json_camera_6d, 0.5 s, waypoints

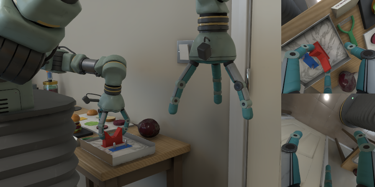R 147 25 618, 3 98 17, -61 -12 78, 142, tips 0 -82 147, 71 41 147, -71 41 147. L -116 135 1100, -12 93 35, -58 -35 73, 86, tips 0 56 147, 41 -26 147, -41 -26 147. Base. Camera 386, -3 -98 -17
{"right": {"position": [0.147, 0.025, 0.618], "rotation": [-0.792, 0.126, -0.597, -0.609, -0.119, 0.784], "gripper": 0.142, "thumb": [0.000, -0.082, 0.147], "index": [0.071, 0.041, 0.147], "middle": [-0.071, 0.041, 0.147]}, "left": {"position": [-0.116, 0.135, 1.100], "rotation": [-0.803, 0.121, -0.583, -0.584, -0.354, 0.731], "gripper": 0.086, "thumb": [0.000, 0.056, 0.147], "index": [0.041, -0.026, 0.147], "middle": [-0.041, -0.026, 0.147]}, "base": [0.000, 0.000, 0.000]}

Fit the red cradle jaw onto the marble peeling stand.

{"right": {"position": [0.147, 0.025, 0.617], "rotation": [-0.792, 0.127, -0.597, -0.609, -0.119, 0.784], "gripper": 0.142, "thumb": [0.000, -0.082, 0.147], "index": [0.071, 0.041, 0.147], "middle": [-0.071, 0.041, 0.147]}, "left": {"position": [-0.115, 0.135, 1.098], "rotation": [-0.805, 0.120, -0.581, -0.581, -0.351, 0.734], "gripper": 0.089, "thumb": [0.000, 0.057, 0.147], "index": [0.040, -0.032, 0.147], "middle": [-0.039, -0.032, 0.147]}, "base": [0.000, 0.000, 0.000]}
